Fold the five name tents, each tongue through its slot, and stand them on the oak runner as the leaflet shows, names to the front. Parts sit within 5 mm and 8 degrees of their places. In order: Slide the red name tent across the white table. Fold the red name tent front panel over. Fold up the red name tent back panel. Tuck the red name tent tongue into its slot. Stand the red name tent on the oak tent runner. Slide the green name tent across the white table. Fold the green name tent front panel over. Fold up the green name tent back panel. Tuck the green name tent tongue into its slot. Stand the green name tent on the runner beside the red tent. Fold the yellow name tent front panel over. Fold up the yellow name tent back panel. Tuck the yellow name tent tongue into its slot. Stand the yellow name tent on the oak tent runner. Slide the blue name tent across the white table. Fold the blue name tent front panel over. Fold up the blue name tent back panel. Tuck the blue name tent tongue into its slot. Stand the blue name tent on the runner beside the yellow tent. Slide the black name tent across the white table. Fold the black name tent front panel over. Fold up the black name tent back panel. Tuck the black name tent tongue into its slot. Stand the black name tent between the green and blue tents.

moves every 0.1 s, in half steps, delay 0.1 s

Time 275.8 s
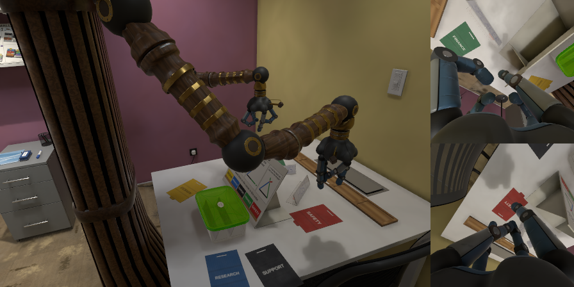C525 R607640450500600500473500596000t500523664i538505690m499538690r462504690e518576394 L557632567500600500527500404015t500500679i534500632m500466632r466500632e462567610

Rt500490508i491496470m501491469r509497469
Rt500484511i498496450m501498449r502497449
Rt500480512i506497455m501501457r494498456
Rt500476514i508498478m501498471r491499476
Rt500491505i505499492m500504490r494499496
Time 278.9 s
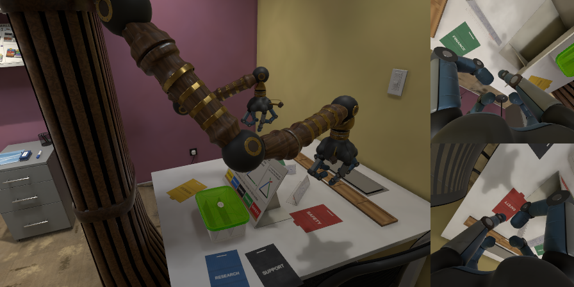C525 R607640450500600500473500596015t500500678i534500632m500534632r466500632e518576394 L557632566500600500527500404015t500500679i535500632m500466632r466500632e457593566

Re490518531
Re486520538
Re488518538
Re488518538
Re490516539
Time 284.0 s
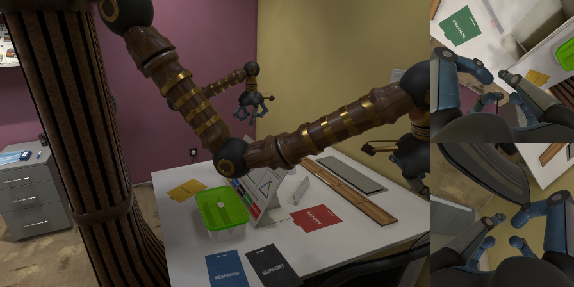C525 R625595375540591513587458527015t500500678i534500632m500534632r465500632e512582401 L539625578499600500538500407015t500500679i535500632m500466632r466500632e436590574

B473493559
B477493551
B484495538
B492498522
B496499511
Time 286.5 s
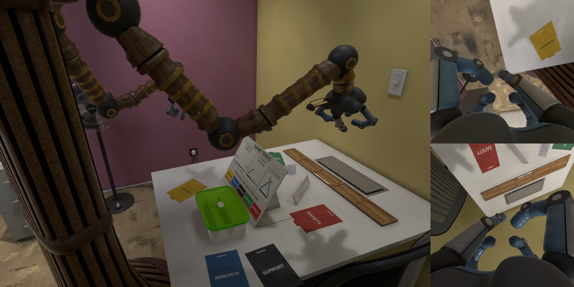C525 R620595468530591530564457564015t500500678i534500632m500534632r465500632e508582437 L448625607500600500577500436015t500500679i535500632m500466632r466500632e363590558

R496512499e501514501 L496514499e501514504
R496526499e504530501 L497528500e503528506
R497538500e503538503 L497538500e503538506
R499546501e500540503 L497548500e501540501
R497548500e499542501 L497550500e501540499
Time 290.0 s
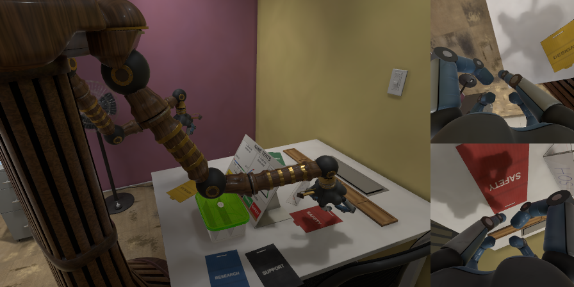C525 R619688469530591530563458565015t500500678i534500632m500534632r465500632e494628436 L448662607500600500577500436015t500500679i535500632m500466632r466500632e363627558

R497498500500502500500
hold
hold
R500528503500498500500
R501558504
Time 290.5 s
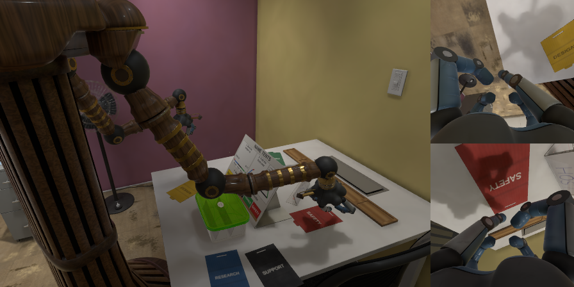C525 R619688469530591530563458565015t500500678i534500632m500534632r465500632e495628436 L448662607500600500577500436015t500500679i535500632m500466632r466500632e363627558

R501562504
R501554501
R499538501
R499522496
R509508469
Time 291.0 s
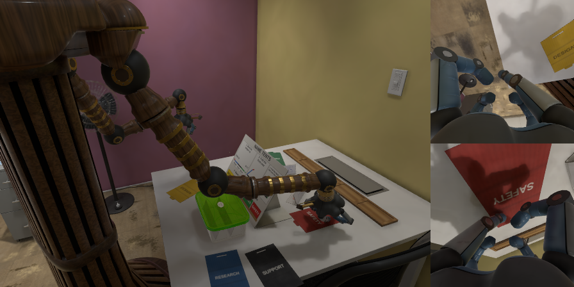C525 R620704470529591531563458565015t500500678i534500632m500534632r465500632e496627436 L448662607500600500577500436015t500500679i535500632m500466632r466500632e363627558

R519502439t500501500
R522502428t500498502
R522500428t500499501
R522498425t500495503
R523498427
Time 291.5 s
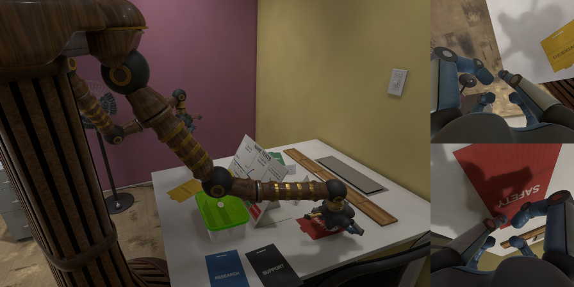C525 R625704453529590531563457565011t500504676i534500632m500534632r465500632e502623430 L448662607500600500577500436015t500500679i535500632m500466632r466500632e363627558

R522500428t500493504
R519500434
R510500459t500492504
Rt500491505
R501494504t500491505
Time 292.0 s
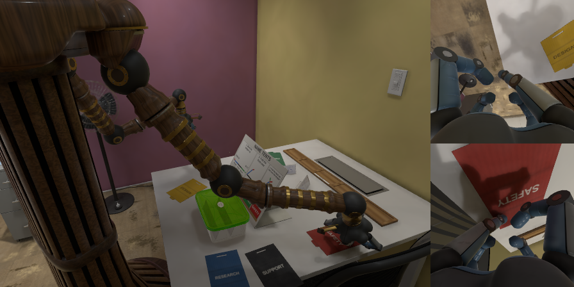C525 R631704438529590531563457565011t500503677i534500632m500534632r465500632e508620425 L448662607500600500577500436015t500500679i535500632m500466632r466500632e363627558

R504488510t500491505
R508484511t500492504
R507478510t500493503
R500460503t500498501
R490442496t500505498
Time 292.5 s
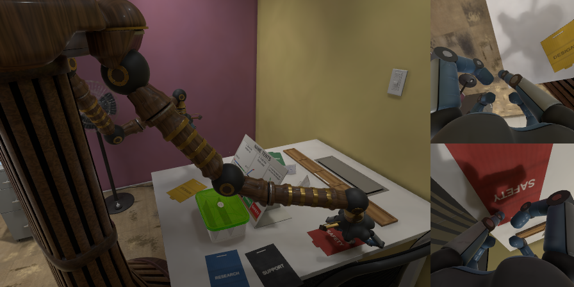C525 R632700439529591530563458565022t500493682i534500632m500534632r465500632e508619426 L448662607500600500577500436015t500500679i535500632m500466632r466500632e363627558

R487434493t500507497
R486440491500502500500t500505497
R483462494499514504500t500501499
R480484500499526507500t500500499
R479494501499532507500
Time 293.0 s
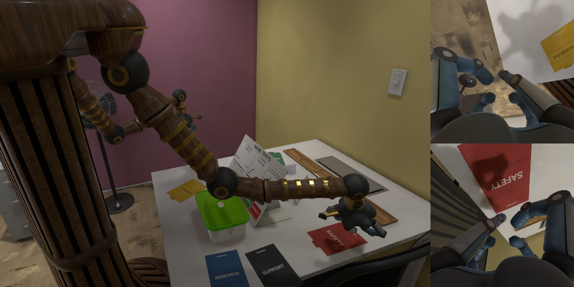C525 R629687437530591527569459560015t500499679i534500632m500534632r465500632e503623427 L448662607500600500577500436015t500500679i535500632m500466632r466500632e363627558

R479494501497534506500
R476494501496534507500
R476494501497532508500
R479494501499532507500
R479494501496534507500
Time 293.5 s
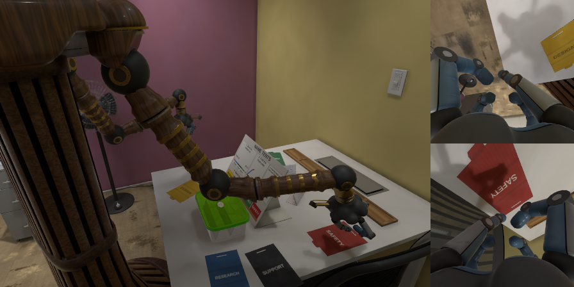C525 R623686437531594515587466536015t500500678i534500632m500534632r465500632e497627431 L448662607500600500577500436015t500500679i535500632m500466632r466500632e363627558

R477492500496534507500
R479492501499532507500
R479494501497532508500
R477494503496534507500
R477494500496534507500
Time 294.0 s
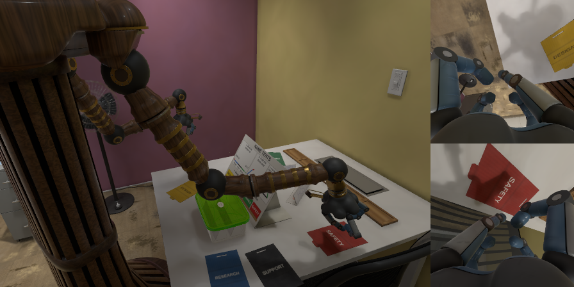C525 R618685437527596503596473506015t500500678i534500632m500534632r465500632e494628435 L448662607500600500577500436015t500500679i535500632m500466632r466500632e363627558

R480494500499530507500
R487494501499518504500
hold
hold
hold
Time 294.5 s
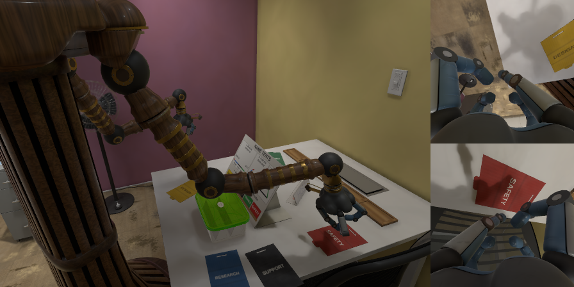C525 R614684437524597497596476489015t500500678i534500632m500534632r465500632e494628436 L448662607500600500577500436015t500500679i535500632m500466632r466500632e363627558

Rt500499501i500500501m500500501r500500501
Rt500484507i508500516m500504513r493500517
Rt500449513i540500540m500524537r460500541
Rt500422507i583500536m500555544r421500538
Rt500416493i594500508m500567528r409500510
Rt500447489i570500483r436500488
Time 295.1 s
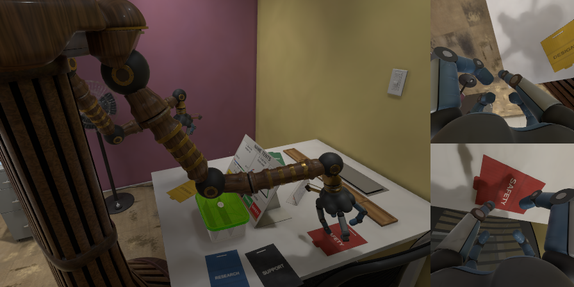C525 R614684437524597497597476489121t500433691i596500677m500574677r406500678e494628436 L448662607500600500577500436015t500500679i535500632m500466632r466500632e363627558

Rt500472491m500523499r470500485
Rt500490496r489500493
Rr493500495
R496498499500504500500t500505499m500497500r494500495
R486500500503522503500t500512500m500491500
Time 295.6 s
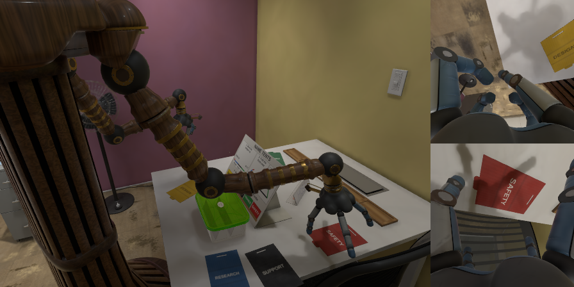C525 R614684437524597497596476489195t500391679i646500658m500609679r357500660e494628436 L448662607500600500577500436015t500500679i535500632m500466632r466500632e363627558

R475500503507540507500t500512500m500489500
R472500503507548510500t500508500m500489500
R472500503506548509500t500505500m500489500
R472500503506548509500t500504500m500489500
R470500501506548509500t500505500m500489500
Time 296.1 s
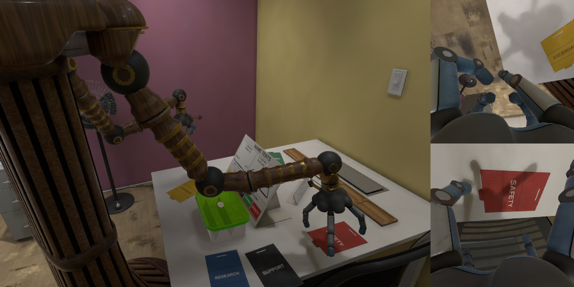C525 R608685438515599495585484451165t500407679i646500657m500592679r354500657e493628439 L448662607500600500577500436015t500500679i535500632m500466632r466500632e363627558

R470500501507548507500t500506499m500489499
R470500501508548509500t500507500m500489500
R470500504507546510500t500508500m500488500
R472500503507546510500t500508500m500488500e504498501
R472500503507548510500t500508500m500488500
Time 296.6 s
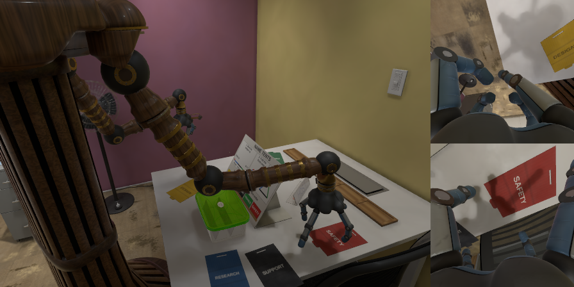C525 R600686439505600497554495416136t500418679i646500657m500574679r354500657e492628441 L448662607500600500577500436015t500500679i535500632m500466632r466500632e363627558

R472500500506544509500t500508500m500488500
R483498500504526504500t500508500m500488500
R492498500501508501500t500508500m500488500
Rt500511500m500488500
Rt500512500m500488499
